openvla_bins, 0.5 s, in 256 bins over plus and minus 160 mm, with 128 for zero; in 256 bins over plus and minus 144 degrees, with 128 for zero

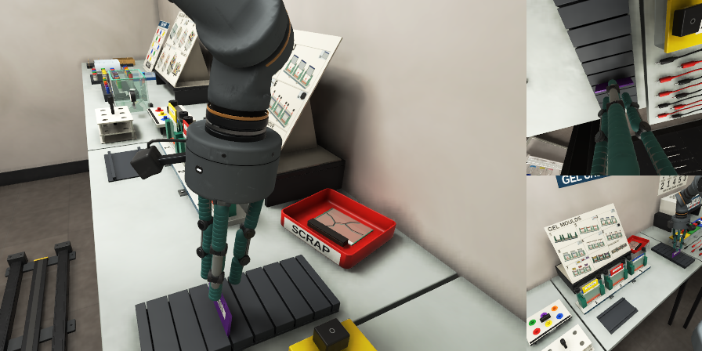R -57 131 429, -14 90 42, 80 35 -48, 28. Base. Camera 399, 2 -88 -47

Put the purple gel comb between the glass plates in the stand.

126 144 134 128 128 128 57 128 128 128
